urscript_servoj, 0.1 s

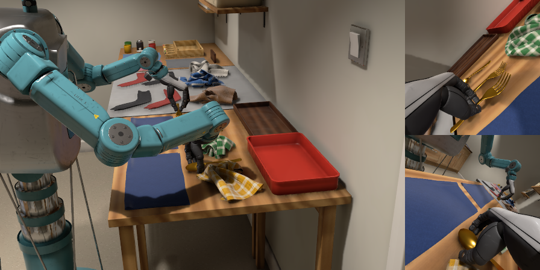R joints 50 26 -43 73 84 -82 -75, 493 -134 17, -1 7 -100, -19 98 7, 48, tips 15 15 124, 21 78 125, 4 78 126. L joints 23 41 -16 111 34 -76 20, 507 300 63, 0 0 -100, -99 11 0, 2, tips 15 -38 124, 21 -55 125, 4 -55 125. Torso joints 298. Base. Camera 296 -1361 603, 17 92 -37, 98 -19 -3
servoj([0.8812, 0.4624, -0.7587, 1.2778, 1.4697, -1.4311, -1.3076]) # right
rq_move(128) # right
set_thumb([0.015, 0.015, 0.124]) # right
set_index([0.021, 0.078, 0.125]) # right
set_middle([0.004, 0.078, 0.126]) # right
servoj([0.4094, 0.7070, -0.2734, 1.9448, 0.5850, -1.3289, 0.3489]) # left
rq_move(249) # left
set_thumb([0.015, -0.038, 0.124]) # left
set_index([0.021, -0.055, 0.125]) # left
set_middle([0.004, -0.055, 0.125]) # left
set_torso([0.298])
set_base([0.000, 0.000, 0.0000])

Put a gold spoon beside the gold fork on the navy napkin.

servoj([0.8822, 0.4608, -0.7601, 1.2762, 1.4715, -1.4357, -1.3081]) # right
rq_move(152) # right
set_thumb([0.015, 0.020, 0.124]) # right
set_index([0.021, 0.073, 0.125]) # right
set_middle([0.004, 0.072, 0.125]) # right
rq_move(254) # left
set_thumb([0.016, -0.056, 0.117]) # left
set_index([0.020, -0.043, 0.120]) # left
set_middle([0.004, -0.049, 0.122]) # left
